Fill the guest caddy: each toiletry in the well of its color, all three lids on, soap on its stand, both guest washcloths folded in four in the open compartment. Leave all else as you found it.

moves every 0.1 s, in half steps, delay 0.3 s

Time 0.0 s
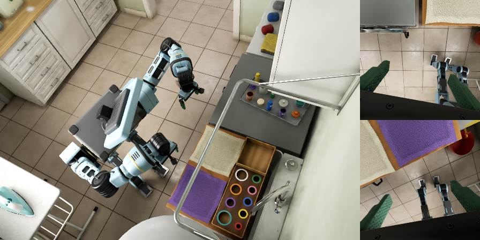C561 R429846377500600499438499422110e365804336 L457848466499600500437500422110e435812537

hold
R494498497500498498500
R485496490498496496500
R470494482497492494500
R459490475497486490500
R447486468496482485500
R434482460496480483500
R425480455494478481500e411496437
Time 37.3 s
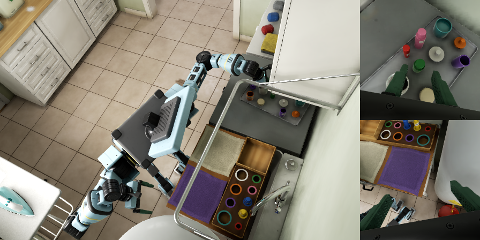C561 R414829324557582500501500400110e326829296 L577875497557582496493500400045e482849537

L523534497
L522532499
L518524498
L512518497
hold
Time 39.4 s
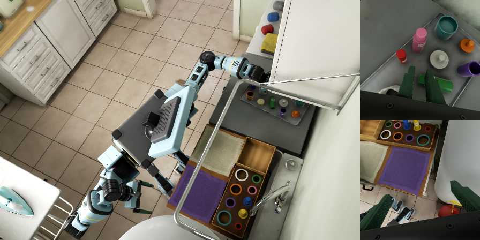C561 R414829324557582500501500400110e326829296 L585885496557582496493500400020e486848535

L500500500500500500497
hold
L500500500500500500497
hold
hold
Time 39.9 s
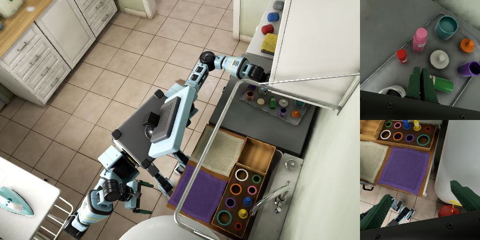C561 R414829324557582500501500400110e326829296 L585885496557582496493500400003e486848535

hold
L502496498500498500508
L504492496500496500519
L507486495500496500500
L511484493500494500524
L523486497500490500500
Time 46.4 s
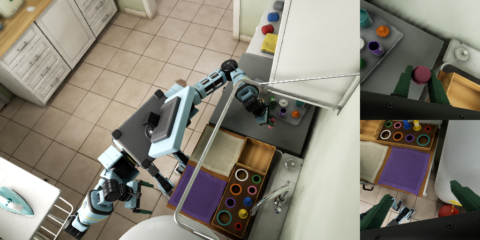C561 R414829324557582500501500400110e326829295 L568865427556582488479500402029e519840506

L459500405500512500500e527480423
L459500405500512500500e524482416
L459504405500512500500
L461504405500510500500
L460506407498508500500
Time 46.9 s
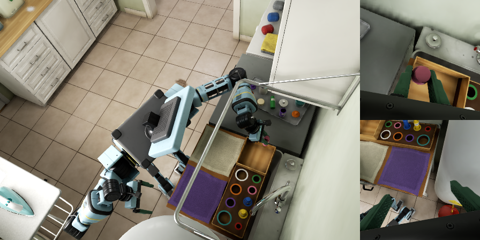C561 R414829324557582500501500400110e326829295 L557866401554582483469500405029e529836486

L460508407498506500500e504492408
L463510405500506500500e500492409
L463512405500508500500e494494409
L464516407500508500500e490498412
L466520412500508500500
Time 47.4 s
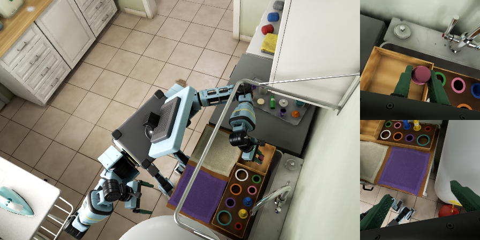C561 R414829324557582500501500400110e326829295 L547867378553582478462500408029e533834462

L471526420498506500500
L479534441498504500500
L486540464
L492534479
L497526490
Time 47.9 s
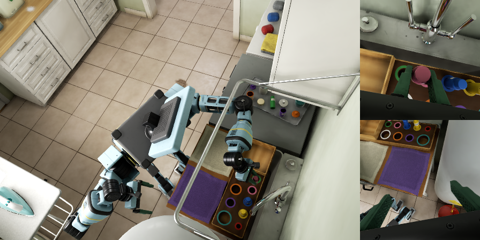C561 R414829324557582500501500400110e326829295 L538872352551582475456500410029e530834438

L498514496
hold
L500500500
hold
hold
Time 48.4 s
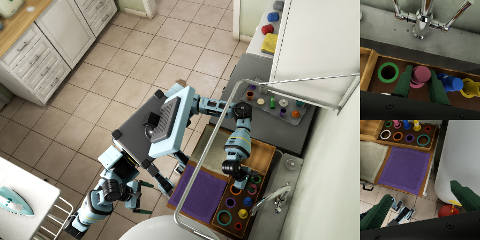C561 R414829324557582500501500400110e326829295 L535880345551582474455500411029e529839433

L498500502
L498504502
L498506502
L500506502
L500508500
L500512500
L500514500e500500500
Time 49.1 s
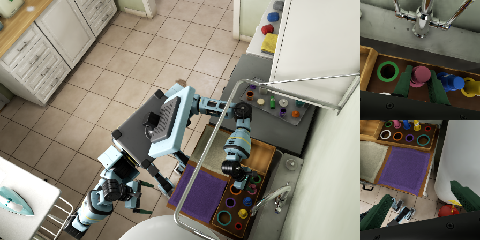C561 R414829324557582500501500400110e326829295 L535881345551582474455500411029e529839433

L500516500
L500514500
L500514500
L500510500
L500508500
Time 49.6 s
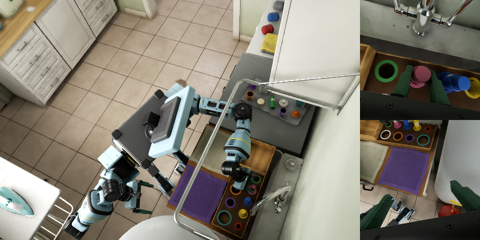C561 R414829324557582500501500400110e326829295 L535885345551582474455500411029e529840433

hold
hold
L500504500500500500516
hold
L500502500
hold
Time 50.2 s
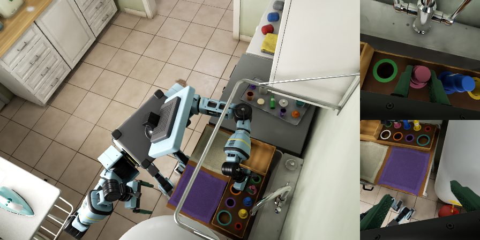C561 R414829324557582500501500400110e326829295 L535887345551582474455500411029e529841433

L500498500
L496492502
L491484505
L487474507
L485468508
